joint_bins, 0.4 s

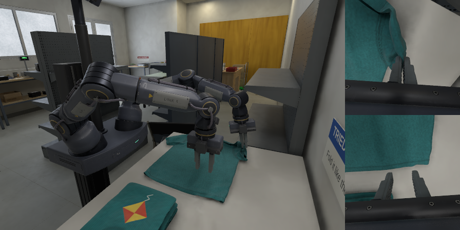R joints 0 58 27 62 -44 75 -57, 605 -100 915, 0 0 -100, 100 0 0, 36. L joints 15 68 40 49 -63 68 -54, 701 216 865, 21 0 -98, 94 26 20, 3. Torso joints 503. Base. Camera 770 -631 1302, -44 83 -33, 89 46 -3

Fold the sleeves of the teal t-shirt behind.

125 144 126 100 127 135 117 83 130 131 128 127 122 110 167 0 128 128 128 128
